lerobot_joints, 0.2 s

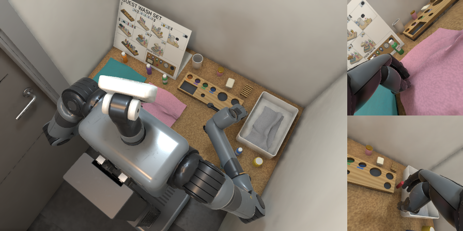R joints 10 42 -53 112 -4 -73 79, 480 -157 145, 0 1 -100, 97 -25 -1, 40, tips 17 19 124, 26 75 125, 6 75 125, -15 75 121. L joints -31 26 -21 104 -7 -32 30, 349 279 18, 0 0 -100, -100 2 0, 8, tips 17 -35 123, 25 -58 124, 6 -61 124, -13 -55 121. Torso joints 853. Base. Camera -70 -226 1408, 29 22 -93, 60 -80 0
{"right_j1.pos": 9.5, "right_j2.pos": 42.1, "right_j3.pos": -53.3, "right_j4.pos": 112.3, "right_j5.pos": -4.3, "right_j6.pos": -72.9, "right_j7.pos": 79.5, "right_grip.pos": 41, "right_thumb_x.pos": 17.0, "right_thumb_y.pos": 18.8, "right_thumb_z.pos": 124.0, "right_index_x.pos": 26.1, "right_index_y.pos": 74.8, "right_index_z.pos": 124.7, "right_middle_x.pos": 5.6, "right_middle_y.pos": 75.5, "right_middle_z.pos": 124.8, "right_ring_x.pos": -15.1, "right_ring_y.pos": 74.9, "right_ring_z.pos": 121.3, "left_j1.pos": -31.3, "left_j2.pos": 25.6, "left_j3.pos": -21.5, "left_j4.pos": 104.0, "left_j5.pos": -6.5, "left_j6.pos": -31.7, "left_j7.pos": 30.1, "left_grip.pos": 8, "left_thumb_x.pos": 17.3, "left_thumb_y.pos": -35.2, "left_thumb_z.pos": 122.9, "left_index_x.pos": 24.5, "left_index_y.pos": -58.2, "left_index_z.pos": 123.8, "left_middle_x.pos": 5.6, "left_middle_y.pos": -60.7, "left_middle_z.pos": 124.1, "left_ring_x.pos": -13.3, "left_ring_y.pos": -55.0, "left_ring_z.pos": 120.9, "t1.pos": 853.5, "forward.pos": 0.0, "left.pos": 0.0, "turn_left.pos": 0.0}

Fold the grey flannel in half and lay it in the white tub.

{"right_j1.pos": 9.3, "right_j2.pos": 43.6, "right_j3.pos": -49.8, "right_j4.pos": 109.9, "right_j5.pos": -1.9, "right_j6.pos": -71.0, "right_j7.pos": 79.6, "right_grip.pos": 41, "right_thumb_x.pos": 17.1, "right_thumb_y.pos": 18.9, "right_thumb_z.pos": 124.0, "right_index_x.pos": 26.0, "right_index_y.pos": 74.3, "right_index_z.pos": 124.7, "right_middle_x.pos": 5.6, "right_middle_y.pos": 74.9, "right_middle_z.pos": 124.9, "right_ring_x.pos": -15.2, "right_ring_y.pos": 75.3, "right_ring_z.pos": 121.5, "left_j1.pos": -31.2, "left_j2.pos": 25.5, "left_j3.pos": -21.5, "left_j4.pos": 103.6, "left_j5.pos": -6.4, "left_j6.pos": -31.6, "left_j7.pos": 30.1, "left_grip.pos": 10, "left_thumb_x.pos": 16.9, "left_thumb_y.pos": -33.6, "left_thumb_z.pos": 123.0, "left_index_x.pos": 24.5, "left_index_y.pos": -59.2, "left_index_z.pos": 124.2, "left_middle_x.pos": 5.6, "left_middle_y.pos": -60.3, "left_middle_z.pos": 124.3, "left_ring_x.pos": -13.6, "left_ring_y.pos": -55.4, "left_ring_z.pos": 120.9, "t1.pos": 853.3, "forward.pos": 0.0, "left.pos": 0.0, "turn_left.pos": 0.0}
